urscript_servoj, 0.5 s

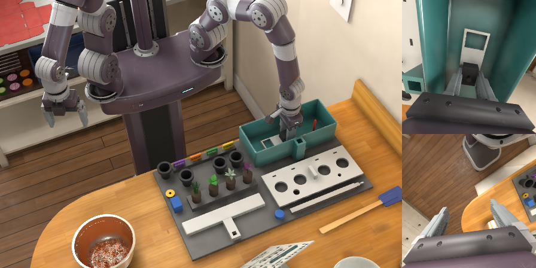R joints 50 -17 11 141 0 45 -25, 182 -333 261, 0 0 -100, 42 91 0, 94. L joints 28 29 31 105 -2 15 65, 358 349 52, 0 1 -100, -100 0 0, 33. Torso joints 825. Base. Camera 1378 -324 1519, -60 21 -77, 38 92 -5
servoj([0.8718, -0.2891, 0.1861, 2.4620, -0.0015, 0.7780, -0.4387]) # right
rq_move(0) # right
servoj([0.4856, 0.5048, 0.5362, 1.8351, -0.0427, 0.2589, 1.1313]) # left
rq_move(166) # left
set_torso([0.825])
set_base([0.000, 0.000, 0.0000])

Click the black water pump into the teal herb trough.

servoj([0.4853, 0.5048, 0.5354, 1.8349, -0.0412, 0.2611, 1.1301]) # left
rq_move(139) # left
